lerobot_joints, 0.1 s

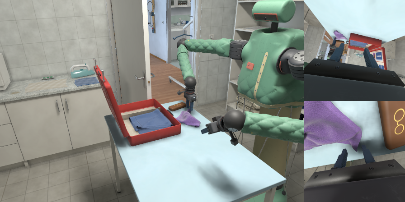R joints 89 75 -124 142 -119 69 72, 420 -328 49, 0 0 -100, 0 -100 0, 45. L joints 57 69 -64 118 117 -57 -56, 647 244 229, 0 -77 -64, 100 0 0, 60. Torso joints 725. Base. Camera 1218 1010 808, -31 -86 -41, -93 36 -4
{"right_j1.pos": 88.9, "right_j2.pos": 75.0, "right_j3.pos": -123.6, "right_j4.pos": 141.7, "right_j5.pos": -118.9, "right_j6.pos": 69.4, "right_j7.pos": 72.2, "right_grip.pos": 41, "left_j1.pos": 57.2, "left_j2.pos": 69.2, "left_j3.pos": -64.0, "left_j4.pos": 117.7, "left_j5.pos": 117.3, "left_j6.pos": -57.1, "left_j7.pos": -56.3, "left_grip.pos": 54, "t1.pos": 725.4, "forward.pos": 0.0, "left.pos": 0.0, "turn_left.pos": 0.0}

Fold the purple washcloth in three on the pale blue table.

{"right_j1.pos": 87.5, "right_j2.pos": 74.6, "right_j3.pos": -123.8, "right_j4.pos": 140.8, "right_j5.pos": -120.3, "right_j6.pos": 68.4, "right_j7.pos": 72.5, "right_grip.pos": 41, "left_j1.pos": 57.2, "left_j2.pos": 69.2, "left_j3.pos": -64.0, "left_j4.pos": 117.7, "left_j5.pos": 117.3, "left_j6.pos": -57.1, "left_j7.pos": -56.3, "left_grip.pos": 54, "t1.pos": 725.4, "forward.pos": 0.0, "left.pos": 0.0, "turn_left.pos": 0.0}
